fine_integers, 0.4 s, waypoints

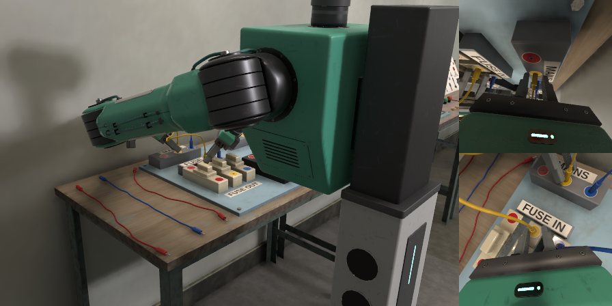R 540 -128 54, 46 38 -80, 64 -77 0, 26. L 689 -112 56, -16 -67 -72, 97 -23 0, 27. Base. Camera -430 786 558, 65 -68 -34, -72 -70 2
53980,-12829,5397,-26277,-9472,-8683,2603,68874,-11173,5564,20038,15829,-8080,2691,0,0,0

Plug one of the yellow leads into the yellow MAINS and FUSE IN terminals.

51382,-14085,9912,-26454,-9421,-8459,2691,69471,-8273,10057,20539,15935,-7688,2691,-20,8,1
